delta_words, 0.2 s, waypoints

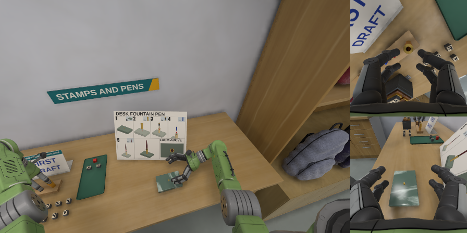R -15 699 384, -89 38 -24, -26 0 97, 97, tips 18 -57 146, 18 56 146, -18 56 146, -18 -57 146. L -636 696 318, 0 100 0, 89 0 -45, 37, tips 18 26 147, 18 -26 147, -18 -26 147, -18 26 147. Base. Camera 788, 0 66 76, 100 0 0

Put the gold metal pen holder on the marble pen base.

R right 0 open 1t500500500i500500500m500500500r500500500 L down 14 away 1 tipaway 0 open 1i500500500m500500500r500500500 B500500500
